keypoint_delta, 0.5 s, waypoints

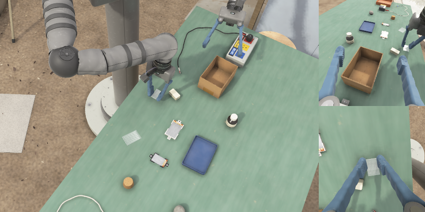R 50 1113 721, -9 98 -15, -85 1 52, 24. L 301 987 860, -28 41 -87, -94 5 33, 124. Camera 1144, 5 86 51, 100 -6 0

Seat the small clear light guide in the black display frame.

R479478433560481482558494437
